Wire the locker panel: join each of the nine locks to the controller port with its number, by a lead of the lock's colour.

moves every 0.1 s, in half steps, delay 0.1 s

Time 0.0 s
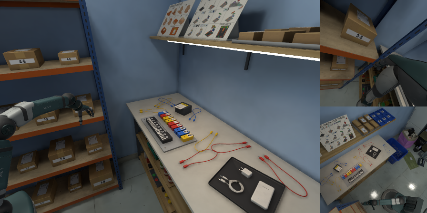C527 R363639494500600500523500597096t515488623i521606624m504606625e340580379

hold
Rm500498500
Ri498500500m500481499
Ri496500500m500456485
Ri495500500m501445462
Rm502458456
Ri498500500m502481468
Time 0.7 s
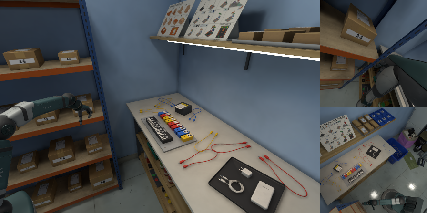C527 R363639494500600500523500597076t515488623i517605624m505553600e340580379

Rm501495486
Rm501499493
Rm500500495
R500496500m500500497
R500486500e500486500
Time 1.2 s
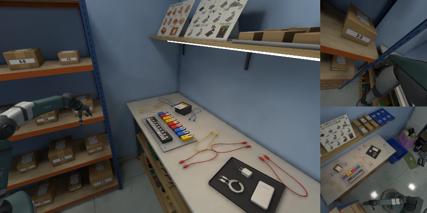C527 R363639494500600500523500597072t515488623i516605624m506543575e340580379

R500472500e500470500
R501458498e500460500
R501450498e500458500
R500450500e500458500
R500454500e500458500
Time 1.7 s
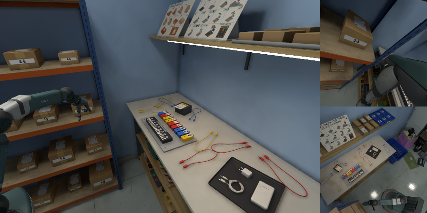C527 R363630494500600500523500597072t515488623i516605624m506543574e340572379

R500460500e500458500
R500462500e500458500
R500458500e500458500
R500456500e500458500
R500458500e500458500
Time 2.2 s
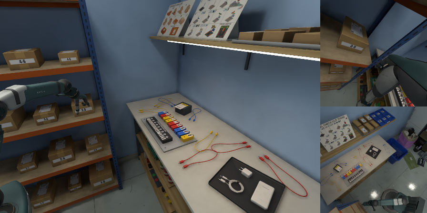C527 R363617494500600500523500597072t515488623i516605624m506543574e340560379

R500460500e500458500
R501460498e500458500
R501468498e500458500
R500480500e500468500
hold
